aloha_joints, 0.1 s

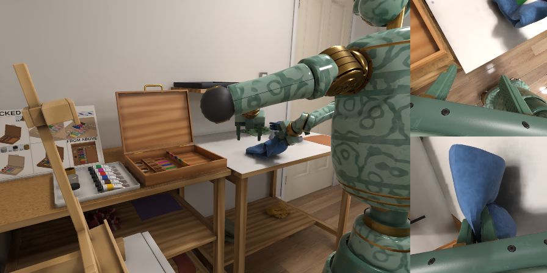R joints 75 15 -103 101 39 -96 38, 533 0 90, 81 7 -59, -58 -5 -81, 8. L joints 53 69 -55 133 87 -81 48, 425 237 161, 38 -28 -88, -58 -81 1, 70. Torso joints 332. Base. Camera -382 841 397, 87 -44 -23, -45 -89 0
[0.930, 1.208, -0.967, 2.322, 1.515, -1.420, 0.838, 0.64, 1.306, 0.255, -1.794, 1.770, 0.673, -1.684, 0.662, 0.08, 0.332, 0.000, 0.000, 0.000]

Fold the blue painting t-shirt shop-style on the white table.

[0.930, 1.209, -0.966, 2.322, 1.516, -1.420, 0.838, 0.64, 1.257, 0.266, -1.813, 1.827, 0.592, -1.771, 0.735, 0.04, 0.332, 0.000, 0.000, 0.000]
